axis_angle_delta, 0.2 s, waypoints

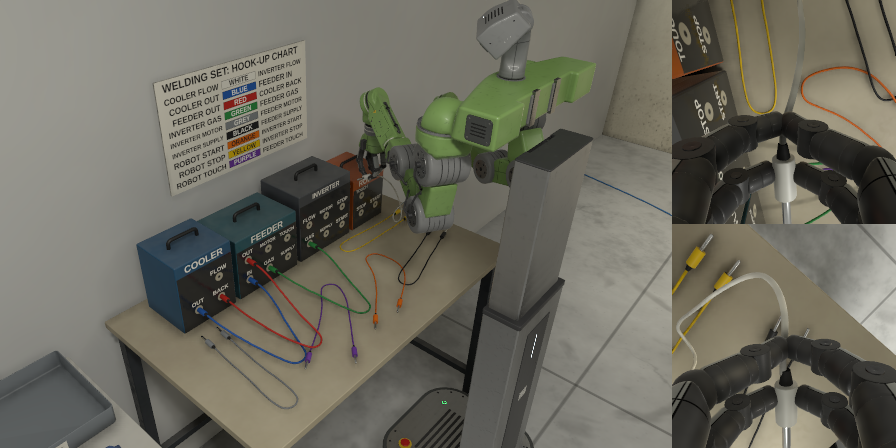R 415 -356 232, 0 0 -100, -75 -66 1, 0, tips 18 -3 146, 18 7 147, -18 14 145, -18 -11 145. L 500 -67 303, 0 -1 -100, -98 18 -1, 0, tips 19 3 146, 18 -6 146, -18 -12 145, -18 13 145. Base. Camera -601 1341 1227, 56 -63 -53, -74 -67 1

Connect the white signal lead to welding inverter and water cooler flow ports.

right position: 0.9 3.3 0.5; rotation: 0.00 0.00 -1.00 16.3; thumb: 0.0 2.7 -1.8; index: 0.0 -4.0 -3.0; middle: 0.0 -3.7 -2.3; ring: 0.0 3.7 -2.3
left position: -0.9 5.0 -1.0; rotation: 0.03 0.03 -1.00 12.6; thumb: 0.0 -2.8 -1.9; index: 0.0 3.8 -2.8; middle: 0.0 3.7 -2.4; ring: 0.0 -3.6 -2.2
base: 0.0 0.0 0.0
